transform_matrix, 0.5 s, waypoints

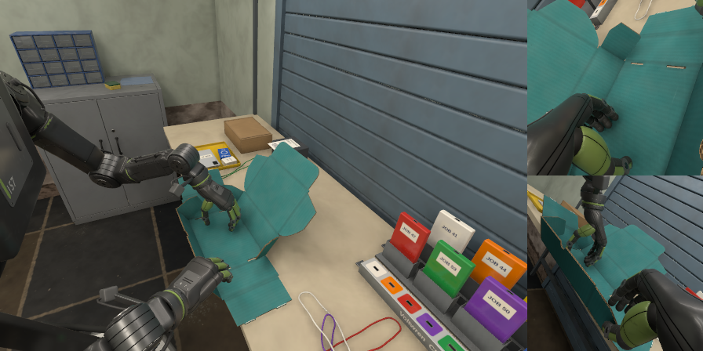R 381 -169 51, 38 31 -87, 68 54 49, 23, tips 15 28 124, 21 66 126, 4 66 125, -12 66 122, -28 69 110. L 464 37 21, -9 5 -99, -84 53 10, 55, tips 14 -13 124, 21 -86 126, 4 -80 125, -12 -81 122, -28 -83 110. Base. Camera 319 -568 592, 36 76 -55, 91 -42 2
right matrix: -0.622 0.684 0.381 0.381 0.783 0.542 0.306 -0.169 0.003 0.488 -0.873 0.051; gripper: 0.023; thumb: 0.015 0.028 0.124; index: 0.021 0.066 0.126; middle: 0.004 0.066 0.125; ring: -0.012 0.066 0.122; little: -0.028 0.069 0.110
left matrix: -0.530 -0.843 -0.090 0.464 -0.848 0.527 0.053 0.037 0.002 0.104 -0.995 0.021; gripper: 0.055; thumb: 0.014 -0.013 0.124; index: 0.021 -0.086 0.126; middle: 0.004 -0.080 0.125; ring: -0.012 -0.081 0.122; little: -0.028 -0.083 0.110
base: 0.000 0.000 0.000

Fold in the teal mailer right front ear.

right matrix: -0.736 0.637 0.230 0.431 0.677 0.691 0.254 -0.136 0.003 0.343 -0.939 0.071; index: 0.021 0.066 0.125; little: -0.028 0.068 0.110
left matrix: -0.534 -0.834 -0.137 0.456 -0.845 0.527 0.088 0.042 -0.002 0.163 -0.987 0.006; gripper: 0.038; thumb: 0.015 -0.013 0.124; index: 0.021 -0.069 0.125; middle: 0.004 -0.081 0.125; little: -0.028 -0.084 0.109
base: 0.000 0.001 0.000
